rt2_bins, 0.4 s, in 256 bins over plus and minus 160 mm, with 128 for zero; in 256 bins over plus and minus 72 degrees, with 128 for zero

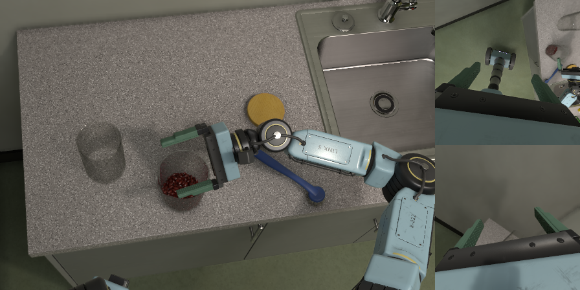R 448 -391 1210, 77 63 -11, 49 -47 73, 110. L 420 -41 1467, 0 0 -100, 0 -100 0, 110. Camera 318 -11 2311, 6 -38 -92, -93 -35 9

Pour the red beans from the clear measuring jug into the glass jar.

0 116 106 96 161 139 100 0 128 128 128 128 128 128 0
